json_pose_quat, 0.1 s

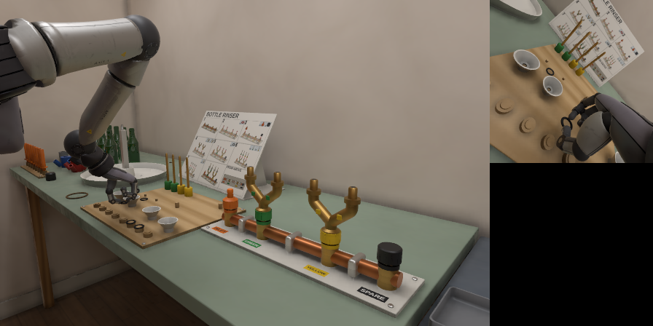R 352 64 33, 0 2 -100, 99 -10 0, 6, tips 14 25 90, 15 51 92, 5 37 58, -8 35 52. Base. Camera -16 -775 318, 69 70 -20, 71 -71 -1
{"arm": {"position": [0.352, 0.064, 0.033], "rotation": [0.007, -0.743, -0.670, -0.006], "gripper": 0.006, "thumb": [0.014, 0.025, 0.090], "index": [0.015, 0.051, 0.092], "middle": [0.005, 0.037, 0.058], "ring": [-0.008, 0.035, 0.052]}, "base": [0.000, 0.000, 0.000]}

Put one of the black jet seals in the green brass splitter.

{"arm": {"position": [0.347, 0.066, 0.032], "rotation": [0.008, -0.678, -0.735, -0.010], "gripper": 0.004, "thumb": [0.014, 0.027, 0.089], "index": [0.016, 0.049, 0.091], "ring": [-0.008, 0.035, 0.051]}}
